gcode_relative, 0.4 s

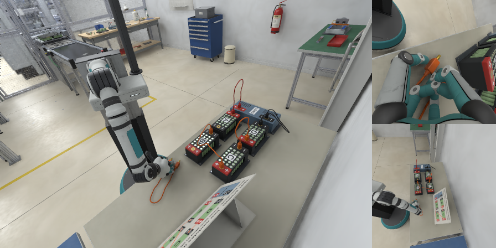R 483 191 17, -53 52 -67, 70 71 0, 24, tips 0 -31 146, -14 5 113, 9 13 147, -6 11 146, 21 7 89. Base. Camera 1119 141 805, -74 21 -64, 36 92 -12

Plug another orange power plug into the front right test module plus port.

G91 G1 X0.0 Y0.0 Z0.0 A0.0 B0.0 C0.0 S6.3
M100 (thumb) 0.0 15.8 2.8
M100 (middle) -5.7 -8.7 -0.8
M100 (ring) 3.9 -5.9 -0.3
